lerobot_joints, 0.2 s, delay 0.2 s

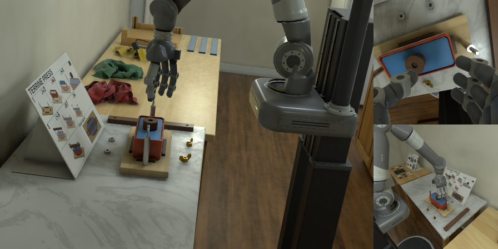R joints 12 13 -1 126 -8 47 85, 467 -83 1044, 2 4 -100, -41 -91 -5, 57, tips 0 -41 176, 30 39 178, 0 39 178, -30 39 178. Torso joints 840. Base. Camera 499 1676 1654, -7 -92 -38, -99 4 11
{"j1.pos": 12.5, "j2.pos": 13.2, "j3.pos": -0.8, "j4.pos": 126.1, "j5.pos": -7.8, "j6.pos": 46.7, "j7.pos": 85.2, "grip.pos": 37, "thumb_x.pos": 0.0, "thumb_y.pos": -41.0, "thumb_z.pos": 176.2, "index_x.pos": 30.3, "index_y.pos": 38.9, "index_z.pos": 178.1, "middle_x.pos": 0.0, "middle_y.pos": 39.4, "middle_z.pos": 178.2, "ring_x.pos": -30.3, "ring_y.pos": 38.9, "ring_z.pos": 178.1, "t1.pos": 839.5, "forward.pos": 0.0, "left.pos": 0.0, "turn_left.pos": 0.0}

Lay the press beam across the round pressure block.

{"j1.pos": 22.7, "j2.pos": 16.6, "j3.pos": -4.2, "j4.pos": 121.1, "j5.pos": -9.3, "j6.pos": 49.3, "j7.pos": 63.4, "grip.pos": 38, "thumb_x.pos": 0.0, "thumb_y.pos": -41.4, "thumb_z.pos": 176.2, "index_x.pos": 30.3, "index_y.pos": 38.2, "index_z.pos": 178.3, "middle_x.pos": 0.0, "middle_y.pos": 39.7, "middle_z.pos": 178.1, "ring_x.pos": -30.3, "ring_y.pos": 39.0, "ring_z.pos": 178.0, "t1.pos": 839.5, "forward.pos": -0.1, "left.pos": 0.0, "turn_left.pos": 0.0}
